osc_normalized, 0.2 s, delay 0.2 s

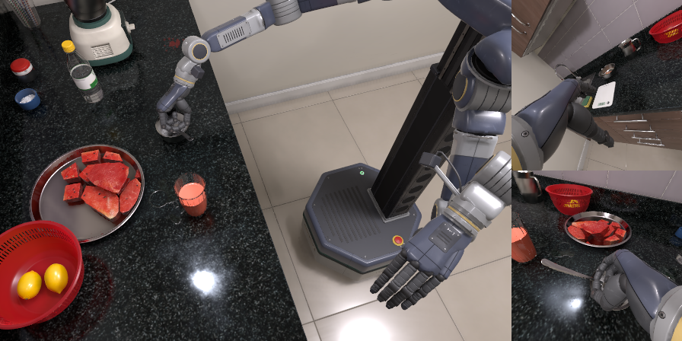R 712 -120 54, -3 51 -86, 99 10 2, 0, tips 17 39 106, 20 50 107, 6 43 67, -10 41 60, -22 40 55. L 398 481 266, 32 12 -94, -85 -40 -34, 96, tips 15 12 123, 21 -106 124, 4 -106 125, -13 -107 122, -28 -104 102. Camera 693 612 954, -15 -51 -85, -96 29 -1

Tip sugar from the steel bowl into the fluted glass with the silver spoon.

[-0.001, 0.005, 0.007, -0.134, -0.065, -0.012, 1.00, 0.000, 0.000, 0.000, 0.000, 0.000, 0.000, 0.000, 0.000, 0.000, 0.000, 0.000, 0.000, 0.000, 0.000, 0.000, 0.000, 0.000, 0.000, 0.000, 0.000, 0.000, -1.00, 0.000, 0.000, 0.000, 0.000, 0.000, 0.000, 0.000, 0.000, 0.000, 0.000, 0.000, 0.000, 0.000, 0.000, 0.000]
